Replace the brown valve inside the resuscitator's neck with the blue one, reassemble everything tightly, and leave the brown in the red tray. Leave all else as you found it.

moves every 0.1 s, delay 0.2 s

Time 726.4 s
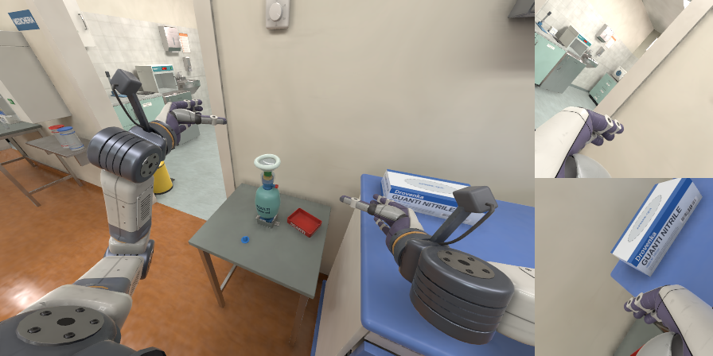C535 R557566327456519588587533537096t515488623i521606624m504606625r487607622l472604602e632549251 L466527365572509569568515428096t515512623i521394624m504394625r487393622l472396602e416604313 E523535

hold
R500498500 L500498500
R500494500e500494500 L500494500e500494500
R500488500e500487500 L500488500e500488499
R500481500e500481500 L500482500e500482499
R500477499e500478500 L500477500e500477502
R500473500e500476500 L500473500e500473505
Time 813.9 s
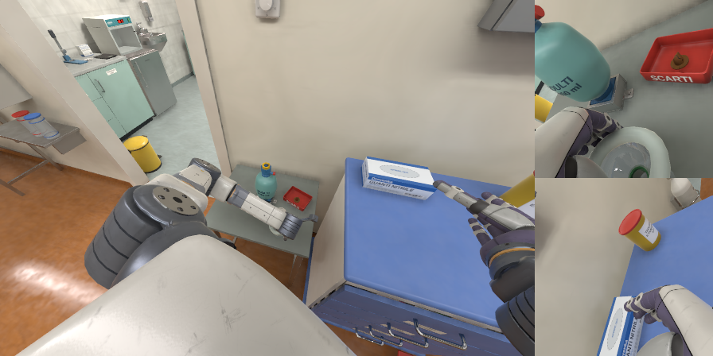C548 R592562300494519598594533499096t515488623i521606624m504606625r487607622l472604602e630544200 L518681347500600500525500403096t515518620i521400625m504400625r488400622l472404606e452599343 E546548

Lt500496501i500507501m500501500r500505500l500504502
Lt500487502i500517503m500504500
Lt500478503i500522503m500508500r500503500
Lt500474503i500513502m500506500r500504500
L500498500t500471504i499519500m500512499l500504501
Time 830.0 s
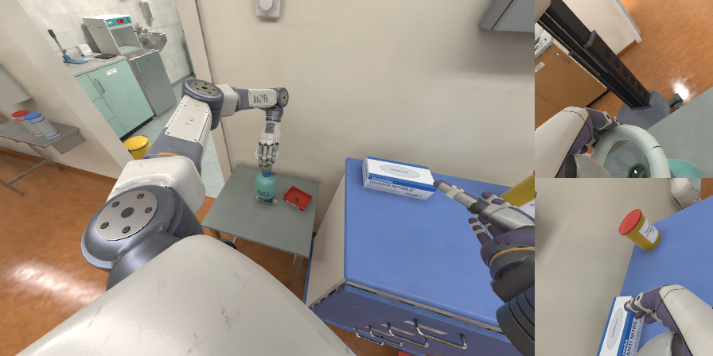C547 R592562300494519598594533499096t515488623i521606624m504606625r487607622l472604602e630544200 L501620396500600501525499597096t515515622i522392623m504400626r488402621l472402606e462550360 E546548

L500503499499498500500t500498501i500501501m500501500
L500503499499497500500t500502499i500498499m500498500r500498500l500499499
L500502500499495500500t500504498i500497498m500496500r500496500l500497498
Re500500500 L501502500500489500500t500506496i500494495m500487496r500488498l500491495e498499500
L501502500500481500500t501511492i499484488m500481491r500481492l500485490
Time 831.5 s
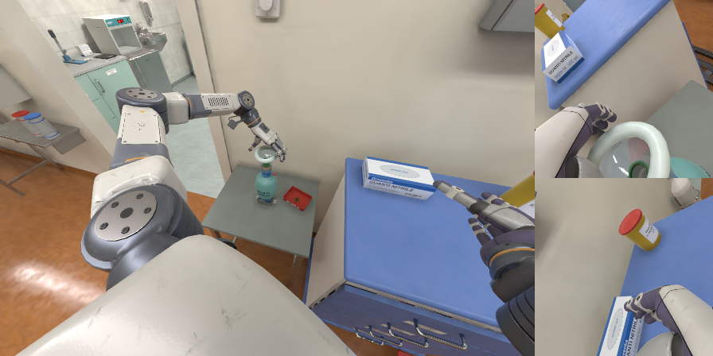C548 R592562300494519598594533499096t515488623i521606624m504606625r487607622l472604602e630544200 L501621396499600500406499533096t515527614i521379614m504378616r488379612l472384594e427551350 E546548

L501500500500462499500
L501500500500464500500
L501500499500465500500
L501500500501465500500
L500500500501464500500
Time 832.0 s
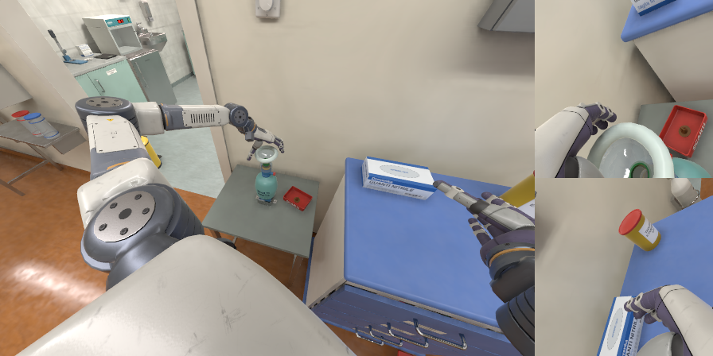C548 R592562300494519598594533499096t515488623i521606624m504606625r487607622l472604602e630544200 L501621395499600499409499458096t515527615i521379614m504378616r488379612l472384594e414551341 E546548

L500499501500463500500
L500499501500461499500
Re499500500 L501500501501456500500e519495515
L501501501501450500500
Re500500499 L501499502501447500500e539491525
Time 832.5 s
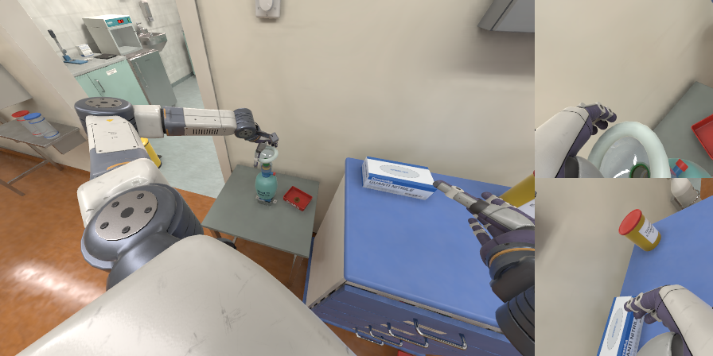C547 R592562300494519598594533499096t515488623i521606624m504606625r487607622l472604602e630544200 L501621395500600499453499412096t515527615i521379614m504378616r488379612l472384594e415552342 E546548

L500501500500444500500
L500499501500444501500
L500500500499444501500
L500500500499444501500e550498517
L500501499499444501500
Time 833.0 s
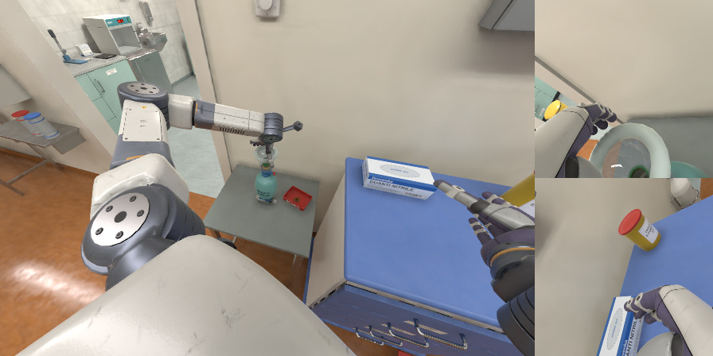C548 R592561300495519598594533499096t515488623i521606624m504606625r487607622l472604602e630543200 L501620396501600501543500410096t515527615i521379614m504378616r488379612l472384594e434548353 E546548

L501500499499444500500
L501501499499448500500e532505505
L501500500499465500500
L500499500500486500500
hold
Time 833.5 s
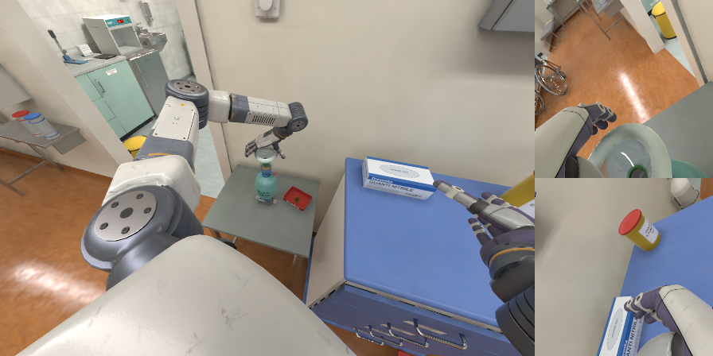C548 R592562300495519598594533499096t515488623i521606624m504606625r487607622l472604602e630543200 L501621395500600500599500487096t515527615i521379614m504378616r488379612l472384594e455549359 E546548

hold
hold
Lt500494504i500511507m500511507r500511507l500510508
L501501501500501500500t500488507i500512508m500513508r500512508l500511509
L500501500500502500500i500512508m500513508r500512507l500511508
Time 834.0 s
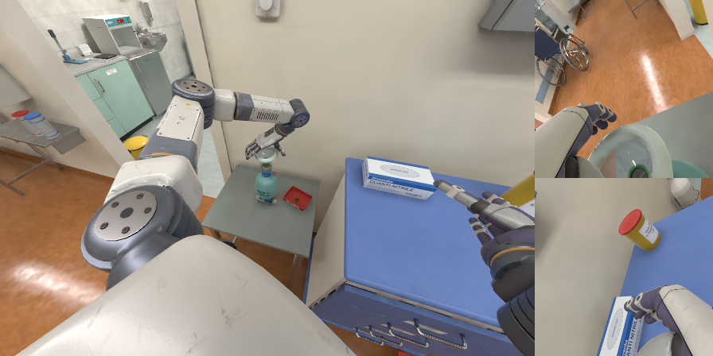C547 R592561300494519598594533499096t515488623i521606624m504606625r487607622l472604602e630543200 L501620395500600500600500499096t515527615i521379614m504378616r488379612l472384594e457549360 E546548

L500500500500502500500t500492504i500512506m500513504r500512504l500512507
L499499500500502500500t500496502i500514504m500512502r500512502
L500500500500502500500t500498501i500507502m500511501r500511501l500507504
L500501500500502500500t500495501i500501500m500499500r500503500l500499499
L501500500500503500500t501483504i500501501m500499501
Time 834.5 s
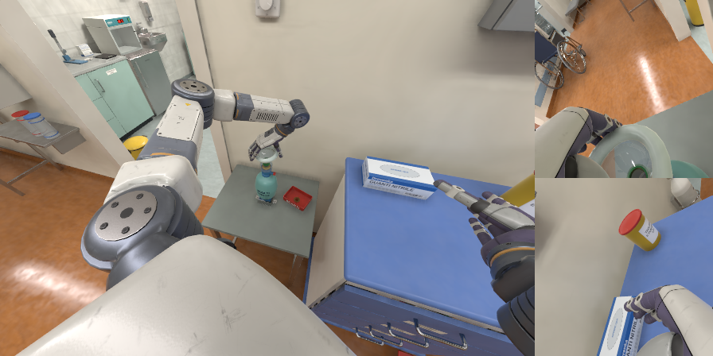C547 R592561300494519598594533499096t515488623i521606624m504606625r487607622l472604602e630543200 L501620395500600500600500496096t515516621i521395624m504398625r488397621l472402605e457549360 E546548

L500500500500509500500t501475504i500509503m500501500
L500501500500519500500t500476504i499514504m500505501
L499501500500534501500i499519505m500505500r500501500l500500501
L499501501500547500500t500474504i499526504m500509499r500507500l501505503e472493494
L499502500500553500500i500525504
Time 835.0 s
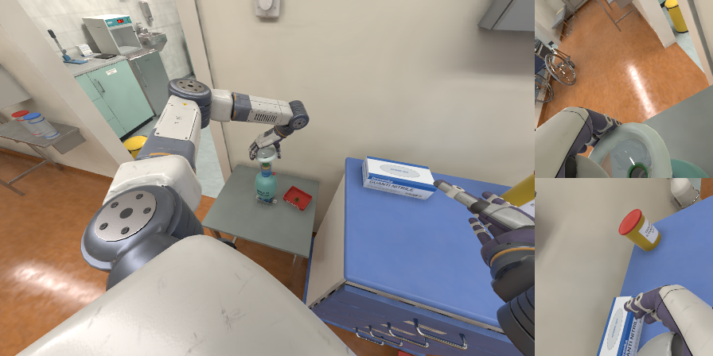C548 R592562300494519598594533499096t515488623i521606624m504606625r487607622l472604602e630543200 L501620395500600500598500482096t515509623i521392623m504402626r488400621l472401605e454549359 E546548

L499502500500555500500t501471504
L499502500500556501500i500517503m500503500
L499502500500556501500
L499501500501555500500
L499501501501554500500
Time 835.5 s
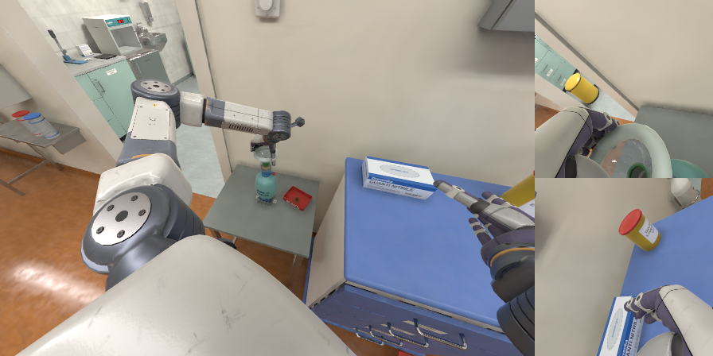C547 R592562300494519598594533499096t515488623i521606624m504606625r487607622l472604602e630543200 L501620395500600499545499411093t514511623i521399625m504407625r488407621l473406607e435548354 E546548

L499501501501550500500
L499501501501546499500
L500502501500542499500
L500501501500538499500t502471504i499518503m500504500
L500501502501536499500
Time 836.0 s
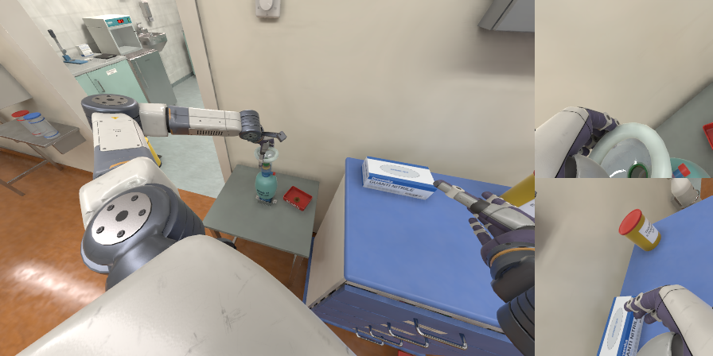C547 R592562300494519598594533499096t515488623i521606624m504606625r487607622l472604602e630543200 L501620395499600499456499410093t514510623i522397624m504407625r488407621l473406607e416551343 E546548

L499501502501534499500
L499501502501534499500
L500501502500534499500
L501501502500535499500
L501501501500538499500e518496514
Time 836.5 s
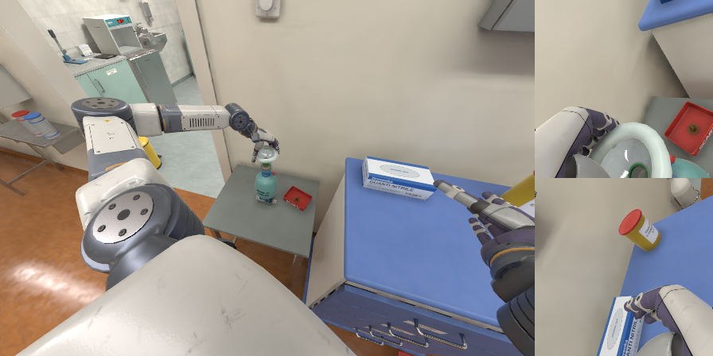C547 R592562300494519598594533499096t515488623i521606624m504606625r487607622l472604602e630543200 L501620395499600500411499455093t515510623i521397624m504406625r488407621l473406607e414551341 E546548

L501501501500543499500t501472504m500505500
L501501501500547499500
L501501500499551499500
Re500500499 L501501500499554499500e548501523
L502501500499556499500
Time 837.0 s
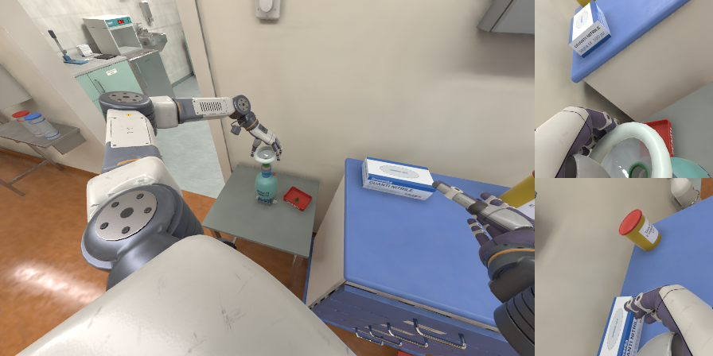C547 R592562300495519598594533499096t515488623i521606624m504606625r487607622l472604602e630544200 L501621396499600501403498525093t515510624i521397624m504407625r488407621l473406607e425551349 E546548

L502501500499556500500
L501501499499556500500e553502515
L501501499499556500500e550497511
L501501499499556501500t500473504
L501500500498544501500
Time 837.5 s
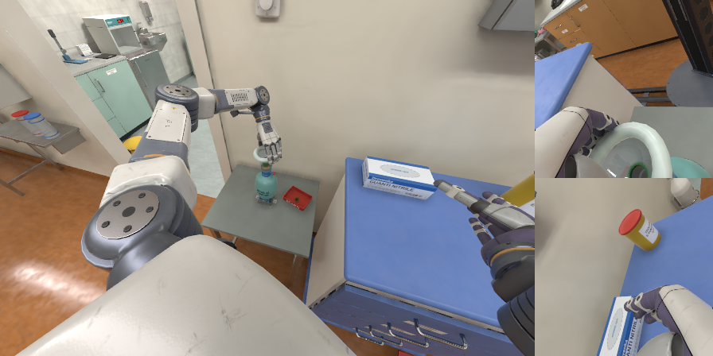C548 R592561300495519598594533499096t515488623i521606624m504606625r487607622l472604602e630543200 L501620396500600502466499594093t515510623i521398624m504407625r488407621l473406607e449551358 E546548

L500500500498523501500
L499500500499507501500
hold
hold
hold
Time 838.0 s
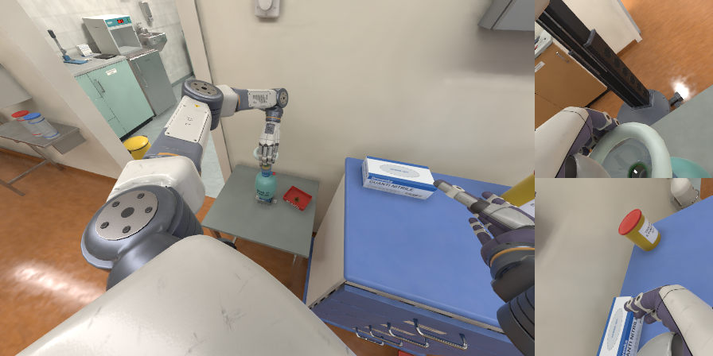C548 R592562300494519598594533499096t515488623i521606624m504606625r487607622l472604602e630543200 L501620396501600501525499597093t515510623i521398624m504407625r488407621l473406607e461550360 E546548

hold
L501500499
L500500498
hold
Lt500474504m500504501
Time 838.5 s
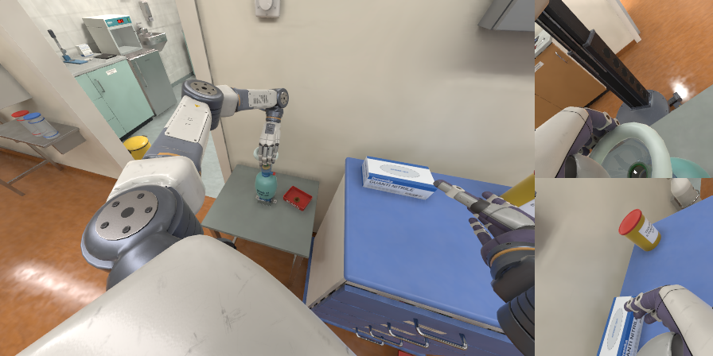C548 R592562300494519598594533499096t515488623i521606624m504606625r487607622l472604602e630543200 L501620396500600501525499597093t515510623i521398624m504407625r488407621l473406607e461550360 E546548

hold
hold
L500501500499499501500t500487503i499509502m500502500
L500501500499497501500t501500500i500500501m500500499
L500501500499497500500t500502499i500498500m500498500r500498500l500498499
L500501500499495500500t500503498i500497500m500496500r500495500l500496498
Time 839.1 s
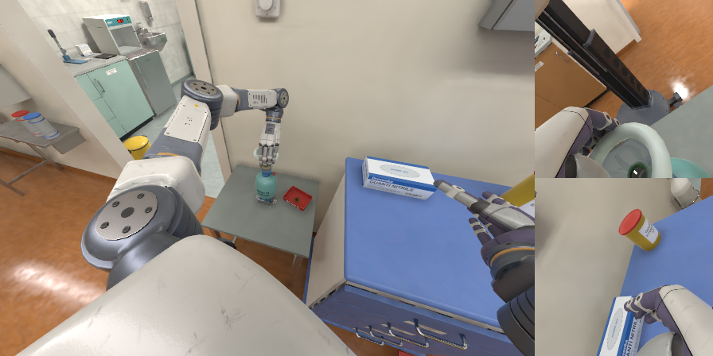C548 R592562300494519598594533499096t515488623i521606624m504606625r487607622l472604602e630543200 L501621395500600501524499597094t515511623i521398624m504406626r488407621l473406607e461550360 E546548

L500501500499489500500t500507495i500492496m500483497r500486499l500488494e497499501
L501501500499481500500t500518489i499482488m500475491r500477493l499479486
L500500500500466500500t498517489m500478490
L499500500500452500500t497508495i500491494r500486493e463500495
L499499500500444499500t500498500i500499499r500492496l500495496
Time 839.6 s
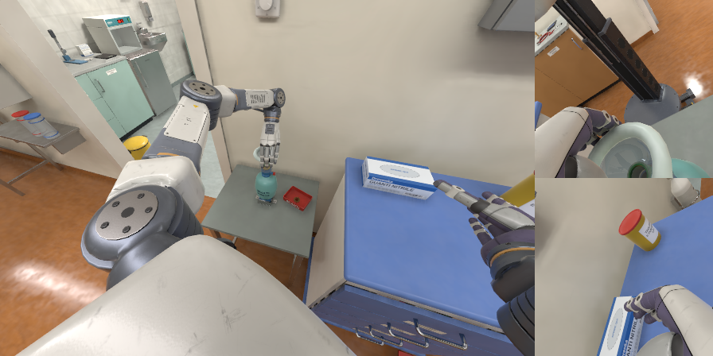C548 R592562300494519598594533499096t515488623i521606624m504606625r487607622l472604602e630543200 L501621395500600500508500600096t515521618i521387620m504391623r488394620l472394601e460551360 E546548

L499500500500443499500t502496502l500498498
Re500499500 L499500500500443499500t502498501i500502501e445496482
L500499500500443499500
L500499499501445499500
L500499499501448500500
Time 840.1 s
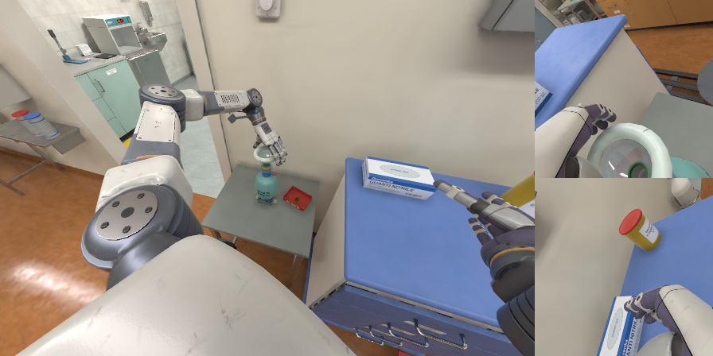C548 R592562300494519598594533499096t515488623i521606624m504606625r487607622l472604602e630543200 L501621395499600500424499565096t514527614i521379614m504379616r488378613l472383593e437550355 E546548

L500499500501453500500
L501499500501460499500
L501500500500464499500
L501500499500464499500
L501500499500465499500
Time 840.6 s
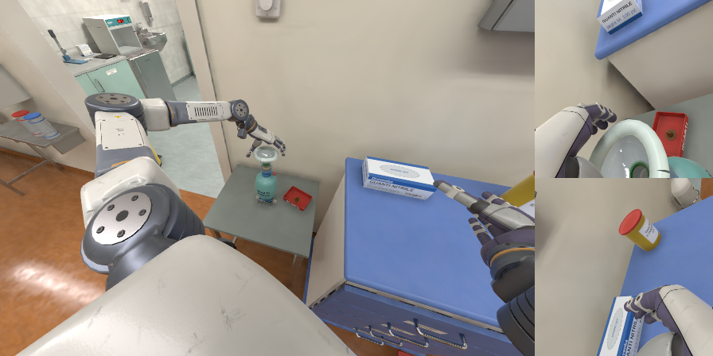C547 R592562300494519598594533499096t515488623i521606624m504606625r487607622l472604602e630543200 L501621395499600500402499482096t515527614i521379615m504379616r488378613l472384593e417551344 E546548

L500500499500465500500
L500500500500464500500
L500500501501462500500
L501499502501460500500
L501499501500456500500
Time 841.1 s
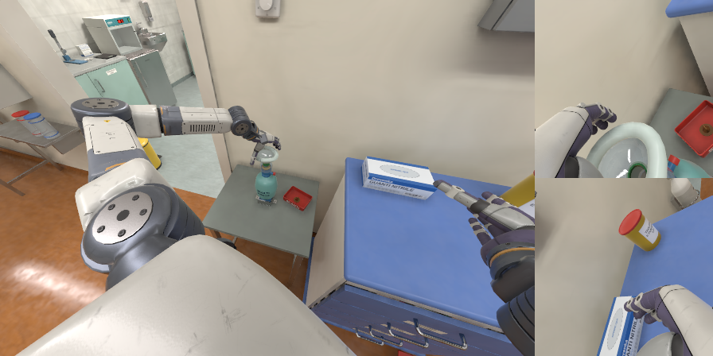C547 R592562300494519598594533499096t515488623i521606624m504606625r487607622l472604602e630543200 L501621395499600499431499428096t515527614i521379615m504379616r488378613l472384593e414552341 E546548

Re500500499 L501500501500449500500e531492521
L501500501500444500500
L500499502501443501500
L500501500500442501500
L500500500500442501500e551496520
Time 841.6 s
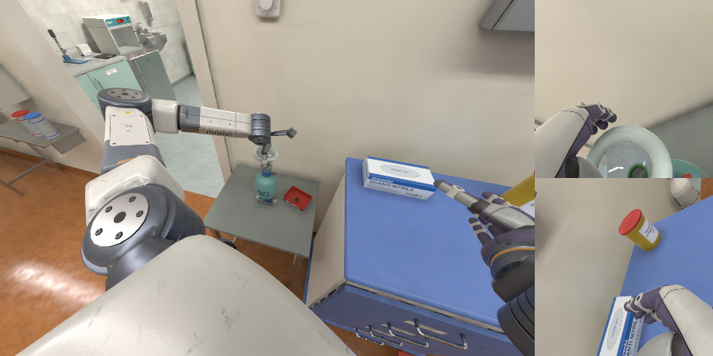C547 R592561300495519598594533499096t515488623i521606624m504606625r487607622l472604602e630542200 L502621395501600500507500400096t515527614i521379615m504379616r488378613l472384593e425549349 E546548

L500500500499442501500
L500500500499441501500
L501501499499452501500e536503508
L501500499499474500500
hold
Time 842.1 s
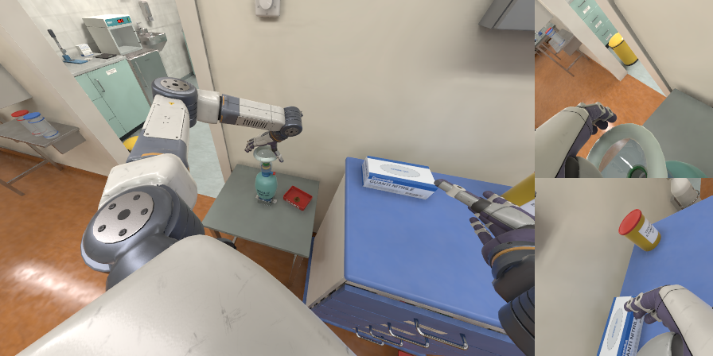C548 R592561300495519598594533499096t515488623i521606624m504606625r487607622l472604602e630542200 L501620396500600501589500455096t515527614i521379615m504379616r488378613l472384593e449548358 E546548

hold
hold
hold
hold
L500501501
